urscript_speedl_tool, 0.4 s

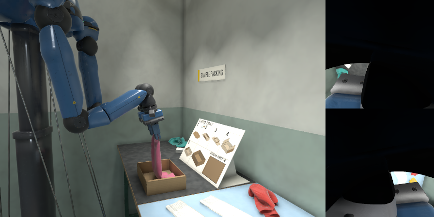R -26 225 921, 23 97 7, 93 -24 29, 3. L -55 226 1013, 23 97 7, -93 24 -29, 3. Base. Camera 462, 0 10 100, 100 1 0

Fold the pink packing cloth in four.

speedl(in_tool([0.000, 0.000, 0.000, 0.00, 0.00, 0.00]), a=5) # right
rq_move(245) # right
speedl(in_tool([0.000, 0.002, -0.004, 0.00, 0.00, 0.00]), a=5) # left
rq_move(246) # left
set_base([0.000, 0.000, 0.000])
